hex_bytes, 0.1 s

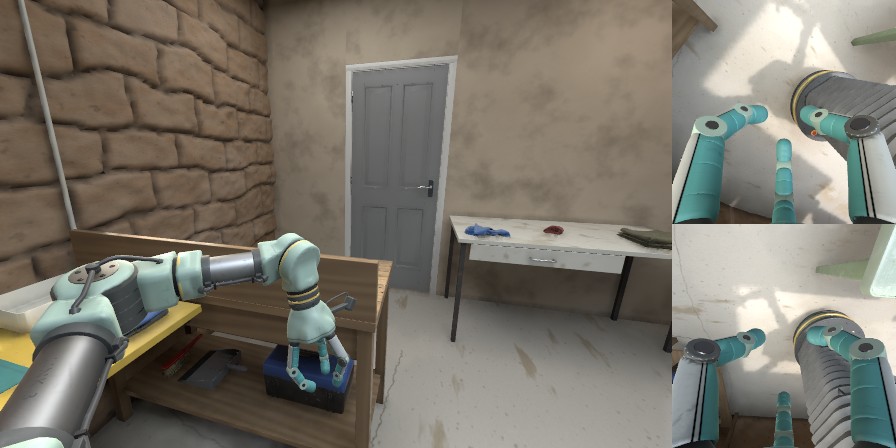R 547 380 134, 0 100 0, -67 0 -75, 81, tips 0 -30 146, 31 17 146, -70 40 147. L -24 416 459, 22 97 -12, 83 -25 -49, 39, tips 0 28 146, 24 -14 147, -24 -14 146. Base. Head 30 14. Camera 1316, 0 24 97, 100 0 0

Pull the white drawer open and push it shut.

7FC7F58068008008006D680080080080080080080080080080B7FC806800800800B8F8008008008008008008008008008638057F3800800
